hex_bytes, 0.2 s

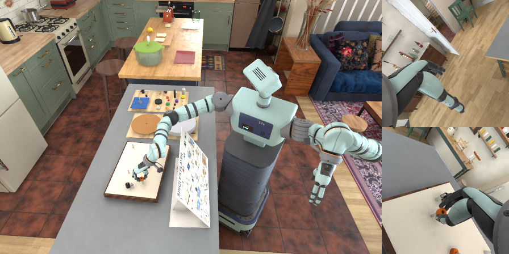R -244 1002 698, -1 100 0, -97 0 -23, 15, tips 13 25 104, 20 51 105, 5 55 105. L 427 698 444, 0 100 0, 37 0 93, 81, tips 13 10 103, 18 -89 104, 3 -90 105. Base. Camera 1089, 1 68 74, 100 -1 0

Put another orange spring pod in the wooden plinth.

81C7EF8137E27F57F9FCE800800800800800800800800800800800800800800800000800800800800800800800800800800800800
